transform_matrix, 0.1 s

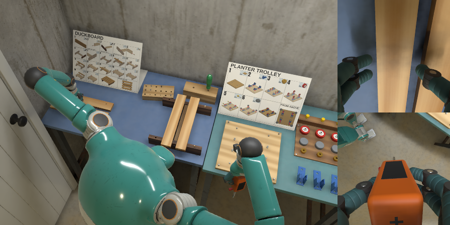R 256 -300 393, 3 0 -100, 89 -46 3, 35, tips 0 -25 144, 12 27 146, -12 28 146. L 111 657 35, 0 0 -100, 86 50 0, 60, tips 0 39 146, 12 -37 147, -12 -38 146. Base. Camera -256 -487 1483, 40 43 -81, 73 -69 -1
right matrix: 0.460 0.888 0.026 0.256 0.888 -0.460 -0.004 -0.300 0.008 0.025 -1.000 0.393; gripper: 0.035; thumb: 0.000 -0.025 0.144; index: 0.012 0.027 0.146; middle: -0.012 0.028 0.146
left matrix: -0.502 0.865 0.003 0.111 0.865 0.502 -0.002 0.657 -0.003 0.002 -1.000 0.035; gripper: 0.060; thumb: 0.000 0.039 0.146; index: 0.012 -0.037 0.147; middle: -0.012 -0.038 0.146
base: 0.000 0.000 0.000

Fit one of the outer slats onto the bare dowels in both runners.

right matrix: 0.460 0.888 0.026 0.255 0.888 -0.460 -0.004 -0.301 0.008 0.025 -1.000 0.394; gripper: 0.020; thumb: 0.000 0.009 0.128; index: 0.012 -0.003 0.135; middle: -0.012 -0.004 0.134
left matrix: -0.498 0.867 0.005 0.111 0.867 0.498 0.001 0.657 -0.002 0.005 -1.000 0.021; gripper: 0.041; thumb: 0.000 0.031 0.146; index: 0.012 -0.030 0.147; middle: -0.012 -0.030 0.146
